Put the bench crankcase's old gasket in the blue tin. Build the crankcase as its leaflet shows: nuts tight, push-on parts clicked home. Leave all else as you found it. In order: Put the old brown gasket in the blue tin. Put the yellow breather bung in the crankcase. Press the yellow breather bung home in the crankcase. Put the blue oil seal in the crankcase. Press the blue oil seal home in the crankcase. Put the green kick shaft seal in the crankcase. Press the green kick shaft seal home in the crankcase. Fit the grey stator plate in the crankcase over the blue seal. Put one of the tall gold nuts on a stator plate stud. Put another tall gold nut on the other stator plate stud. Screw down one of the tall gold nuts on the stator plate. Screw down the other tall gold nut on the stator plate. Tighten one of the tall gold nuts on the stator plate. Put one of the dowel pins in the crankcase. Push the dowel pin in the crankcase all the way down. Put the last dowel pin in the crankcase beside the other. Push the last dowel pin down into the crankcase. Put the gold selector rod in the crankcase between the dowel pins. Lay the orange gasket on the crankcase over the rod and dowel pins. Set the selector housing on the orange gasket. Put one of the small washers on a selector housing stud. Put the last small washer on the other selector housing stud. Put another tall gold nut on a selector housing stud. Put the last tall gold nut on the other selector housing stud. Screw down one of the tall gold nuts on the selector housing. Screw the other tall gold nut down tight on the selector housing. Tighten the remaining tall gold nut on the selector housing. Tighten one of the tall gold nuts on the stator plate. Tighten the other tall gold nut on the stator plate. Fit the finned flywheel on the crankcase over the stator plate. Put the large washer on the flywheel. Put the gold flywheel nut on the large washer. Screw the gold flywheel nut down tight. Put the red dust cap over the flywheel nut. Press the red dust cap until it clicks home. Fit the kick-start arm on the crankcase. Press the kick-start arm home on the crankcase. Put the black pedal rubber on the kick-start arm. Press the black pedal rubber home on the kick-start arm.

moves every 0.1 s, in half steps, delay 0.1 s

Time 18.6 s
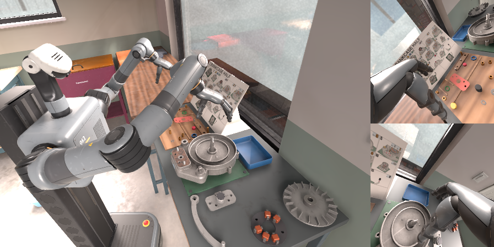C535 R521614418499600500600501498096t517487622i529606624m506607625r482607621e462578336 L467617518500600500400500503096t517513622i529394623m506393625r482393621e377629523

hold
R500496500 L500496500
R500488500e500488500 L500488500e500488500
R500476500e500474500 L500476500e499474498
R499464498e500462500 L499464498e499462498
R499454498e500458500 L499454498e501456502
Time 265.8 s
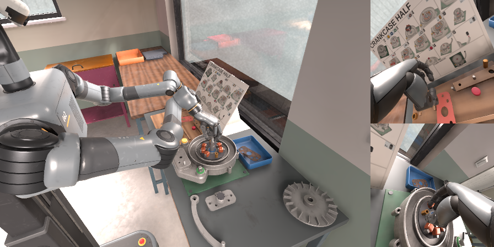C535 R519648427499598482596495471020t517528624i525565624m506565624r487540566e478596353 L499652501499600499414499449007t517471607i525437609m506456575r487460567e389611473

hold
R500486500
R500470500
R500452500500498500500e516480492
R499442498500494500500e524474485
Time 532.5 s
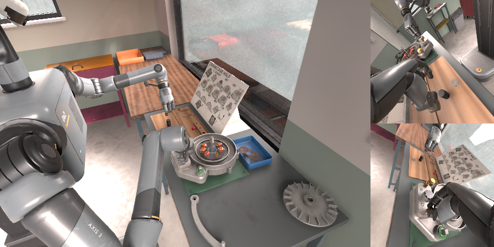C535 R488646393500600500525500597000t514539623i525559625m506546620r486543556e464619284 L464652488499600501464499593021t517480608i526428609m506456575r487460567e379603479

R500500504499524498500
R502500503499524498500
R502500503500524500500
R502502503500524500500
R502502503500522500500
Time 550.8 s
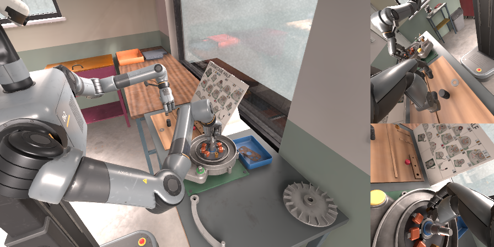C535 R519653426500599483552515584000t515537623i525559625m506549622r487541558e479610329 L464652488499600501464499593021t517480608i526428609m506456575r487460567e379602479

R497500502500528496500t509535482i498475489m500493497r500501499
R498500504500528496500t510536480i498474488m500492495r500501499
R498500504499528494500i498475488
R497500502499526494500t511537480m500493496
R497500502500528496500e504494510
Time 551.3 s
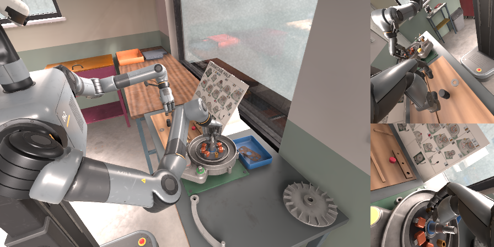C535 R519653426500599483572512568000t513538623i524558625m506549622r486542556e477612331 L464652488499600501464499593021t517480608i526428609m506456575r487460567e379602479

R499500503500528496500t513537480i498477489e511484510
R499500503499528494500
R499498503499528494500
R499500503500528496500m500490494
R499500503500526496500
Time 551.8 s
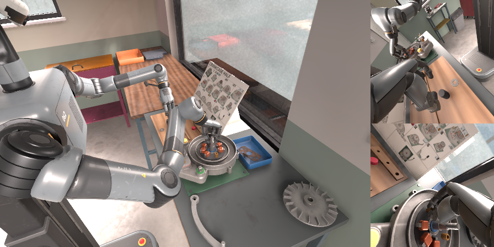C535 R519653427500599483587508548000t515538623i524557625m506552624r486542556e477611334 L464652488499600501464499593021t517480608i526428609m506456575r487460567e379602479

R498500501498518497500
Rt507535481i498479491m500485491
hold
hold
R501500502501512497500
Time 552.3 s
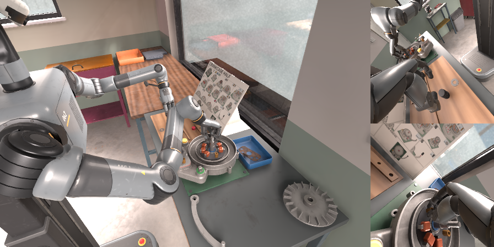C535 R519653427500598483591507541000t515538623i524557625m506553624r486542556e476611336 L464652488499600501464499593021t517480608i526428609m506456575r487460567e379602479

R501500502500524496500
R500500500500528496500
R500500500500528496500
R500500500501518497500
hold
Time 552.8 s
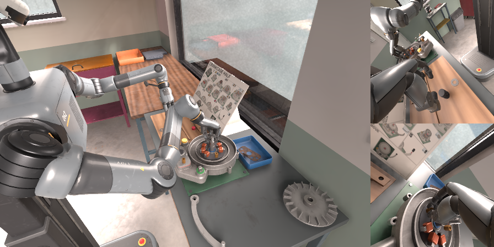C535 R519653427500599483597504522000t513538623i524557625m506553624r486542556e474611341 L464652489499600501464499593021t517480608i526428609m506456575r487460567e379602479

hold
hold
R500498500496514498500
R500498500497528495500
R500498500499530494500
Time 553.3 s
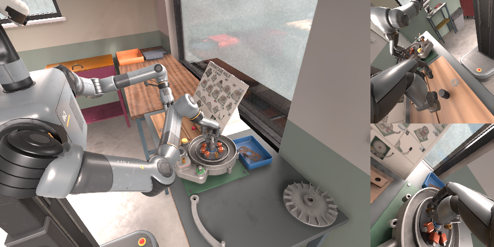C535 R519653427499598482599503513000t513538623i524556625m506554624r486542556e472610344 L464652489499600501464499593021t517480608i526428609m506456575r487460567e378602479

R500498500499528494500e495488526
R500498500500518496500
hold
Rt511535481m500482489
hold
hold
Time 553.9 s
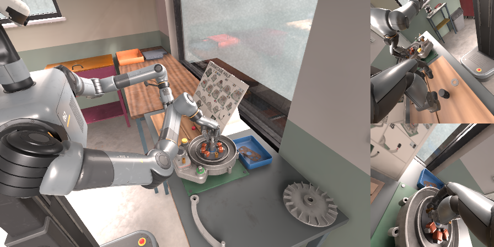C535 R519653427500598482600500501000t512538622i524555625m506555624r486542556e472609347 L464652489499600501464499593021t517480608i526428609m506456575r487460567e378603479

hold
R500498496499514498500
R501496494500524496500e496486521
R501496494500528496500t513535481i499482491e502478522
R500496493500528496500e504478521
R499496494500518496500t515536481i499484492m500478487
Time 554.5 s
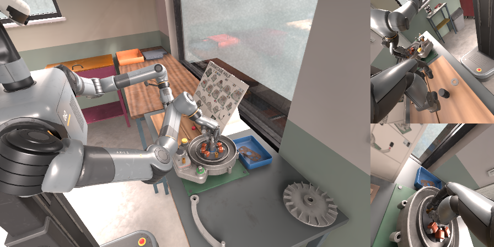C535 R519653428500598482599498485000t510538622i524553624m506556625r486542556e471606351 L464652489499600501464499593021t517480608i526428609m506456575r487460567e378602479

R499496494499508498500
hold
hold
R499494494t513528488i499489495m500483490e506494499
R499492494t505510497i500496498m500494497e511490498
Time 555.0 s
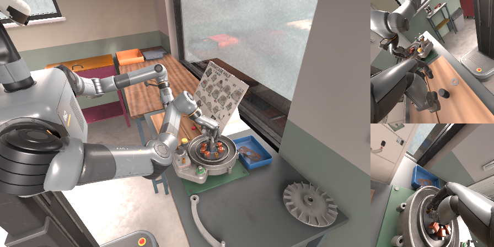C535 R519653428500598482598497481000t510538622i524553624m506556625r486542556e472605352 L465652489499600501464499593021t517480608i526428609m506456575r487460567e378602479

Rt500499500i500501500m500501500e511490498
R499490494t500499500
Rt501499500i500501500m500501500
R499492494t501499499i500500499m500502499
R498494497t501495500i500503499m500505500r500499502
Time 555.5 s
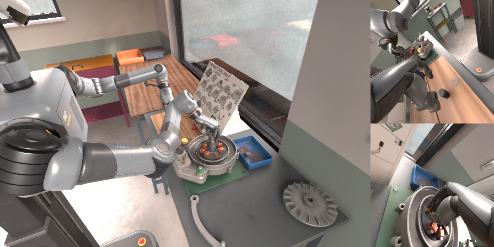C535 R519652427500598482598496480006t510535623i524558625m506558625r486542556e473603352 L465652488499600501465499593021t517480608i526428609m506456575r487460567e379602479

R498494501t504492501i501507500m500507500r500499505
R499490503498496501500t505494501i501509500r500499505
R499486503499494503500t505497501i501506500r500499505
R500484500501496502500i500501500r500499505
R500484500r500499505 L499500498
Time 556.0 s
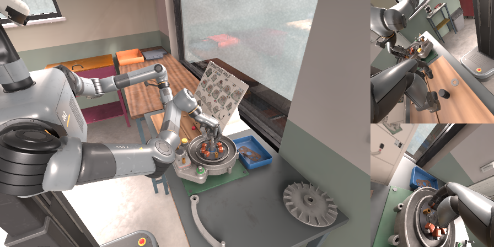C535 R519649427499598481598498482020t515529623i525567624m506565625r487541562e474603351 L464652489499600501465499593021t517480608i526428609m506456575r487460567e379602479

R500488500t501500500
R500492500 L500500500
R500496500
hold
hold
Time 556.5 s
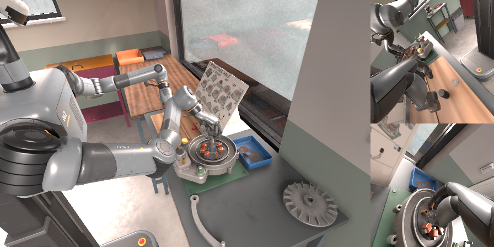C535 R519647427499598482598497483020t516529624i525565624m506565625r487540566e475602351 L464652489499600501464499593021t517480608i526428609m506456575r487460567e378603479

hold
R500486500
R500470500
R500450500e515482498
R499438498500498500500e520478495
R502446492503488501500e526484474
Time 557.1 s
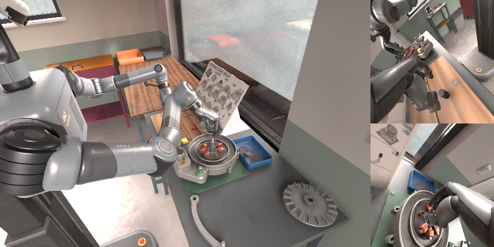C535 R519638427500598482599497483020t516529624i525565624m506565625r487540566e477599351 L464652489499600501464499593021t517480608i526428609m506456575r487460567e378603479

R502464485506478499500e528498454
R503482477509472499500e526512439
R502496473507468500500
R505500474509464499500
R503500475509464499500
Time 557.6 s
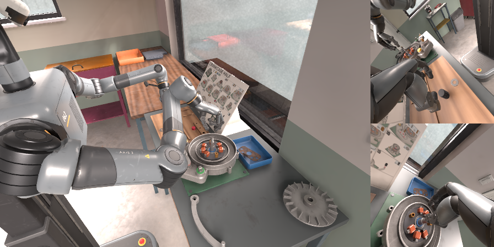C535 R520632422504599489600497507020t516529624i525565624m506565625r487540566e484602334 L464652488499600501464499593021t517480608i526428609m506456575r487460567e378603479

R503500475510466501500
R503500475510464501500
R504500472510464501500
R505502474508464502500
R505504474509466504500e501496433
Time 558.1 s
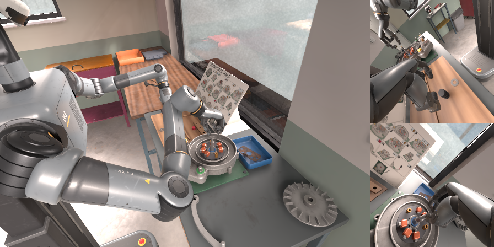C535 R521632416506600500591495540020t516529624i525565624m506565625r487540566e486605315 L464652488499600501464499593021t517480608i526428609m506456575r487460567e378603479

R505502474509466504500
R505504474508464505500
R506504475509464506500
R506502475510466505500
R506504475510466505500
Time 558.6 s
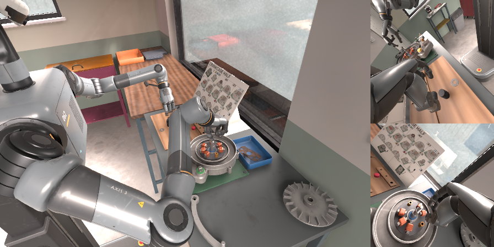C535 R522633409500600509573493568020t516529624i525565624m506565625r487540566e485603299 L464652488499600501464499593021t517480608i526428609m506456575r487460567e378602479

R504514476508468505500
R505528481505474504500
R503544489504484502500
R501554494
R500548500
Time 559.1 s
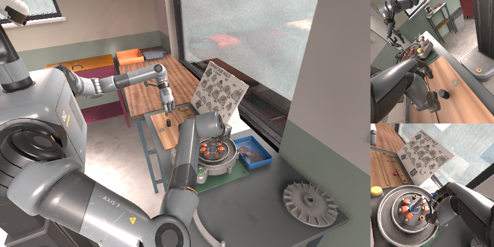C535 R523640404494599515555491583020t516529624i525565624m506565625r487540566e483603292 L464652488499600501464499593021t517480608i526428609m506456575r487460567e378602479

R498534501
R499522498
R500512500
R500506500
hold
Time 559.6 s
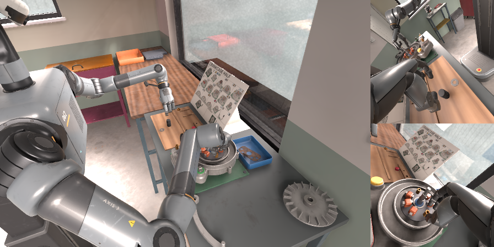C535 R523647405494599515556491583020t516529624i525565624m506565625r487540566e481605292 L464652488499600501464499593021t517480608i526428609m506456575r487460567e378602479

hold
hold
R500510500
R498522501501500502500
R498524501
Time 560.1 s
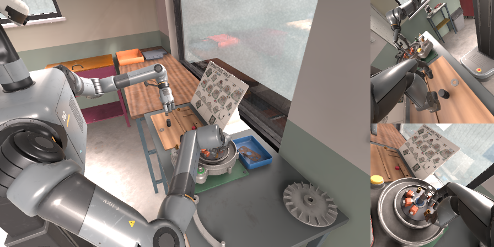C535 R523650405494599515556491583020t516529624i525565624m506565625r487540566e481606293 L464652488499600501464499593021t517480608i526428609m506456575r487460567e378602479

R500518500
R500510500
hold
hold
Rt500505500i500496500m500495500
hold
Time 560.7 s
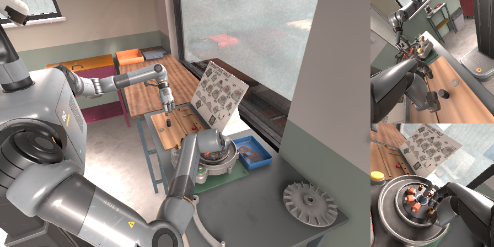C535 R523652405494599515556491582019t516529624i525565624m506565625r487540566e480607293 L464652488499600501464499593021t517480608i526428609m506456575r487460567e378602479

Ri500496500m500495500
Rt500504500i500496500m500494500
Rt500504500i500495500m500495500
Rt500504500i500501500m500494500
Rt500501500i500499500m500499500
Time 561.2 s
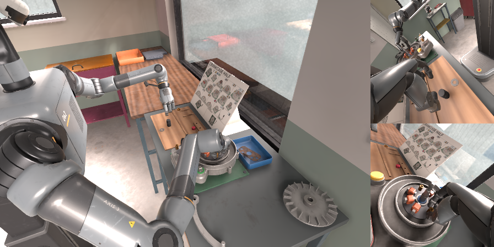C535 R523652405494599515556491582007t516535624i525560625m506557625r487540566e480607293 L464652489499600501464499593021t517480608i526428609m506456575r487460567e378602479

Rt502514495i499492497m500493496r500500499
Rt504525489i499485495m500488493r500500497
Rt503523490i499487495
Rt504525489i499485494m500488493r500500497
Rt504524489r500500497
hold
Rr500500497
hold
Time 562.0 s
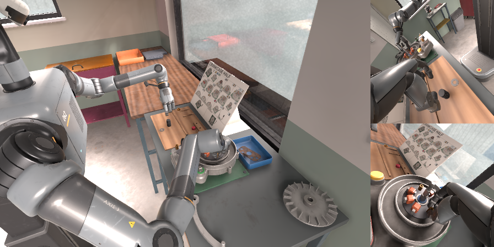C535 R523653405494599515556491582003t516538623i525560625m506555624r487540561e480607293 L464652488499600501464499593021t517480608i526428609m506456575r487460567e379602479

Rr500500497
hold
hold
Rr500501499
R498498501
hold
Ri499485494m500489494r500501499
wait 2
R497496502499512503500t505525488i499484493m500488493r500501499
R498496504499524506500t505529486i499482493m500486493
